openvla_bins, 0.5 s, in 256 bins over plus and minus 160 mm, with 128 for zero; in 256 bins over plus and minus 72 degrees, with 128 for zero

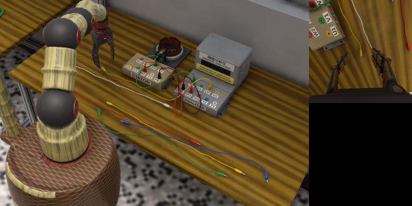R -251 -219 2151, -1 69 73, -79 44 -42, 78. Base. Camera 1511, 1 -68 -73

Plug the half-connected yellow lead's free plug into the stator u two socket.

128 133 134 128 127 127 97 128 128 128
